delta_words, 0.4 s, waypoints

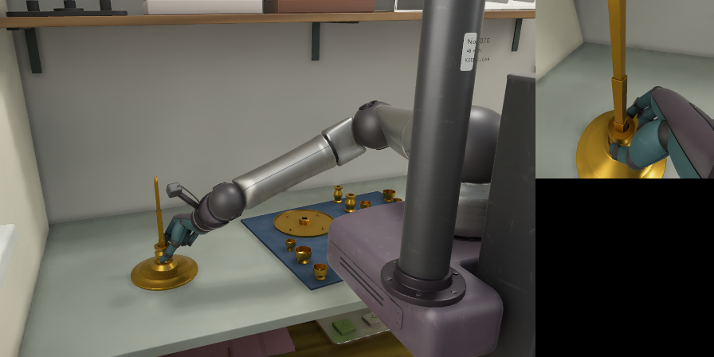R -247 518 948, -56 81 -15, -28 -2 96, 20, tips 16 23 124, 16 69 125, 6 45 63, -10 43 56, -22 42 51. Base. Camera 569, 0 34 94, 100 1 0

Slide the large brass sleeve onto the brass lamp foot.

R right 1 up 2 tipaway 0 open 9t500493500i500508500m500500502r500500501l501499501 B500500500
